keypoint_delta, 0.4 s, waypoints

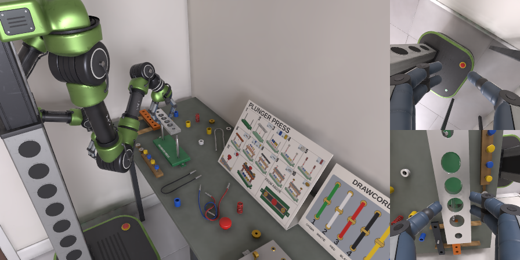R -160 726 1159, -1 100 -3, -87 -2 -50, 40, tips 0 -28 145, 12 29 146, -12 29 146. L -512 974 1231, -21 97 -12, 57 22 79, 40, tips 0 29 146, 12 -28 147, -12 -28 147. Base. Camera 1679, -2 57 82, 100 4 0

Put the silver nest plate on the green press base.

R510587500489499491514500505t500519494i500483495m500483495 L500500500502501503497499496t500500500i500500500m500500500 B500500500
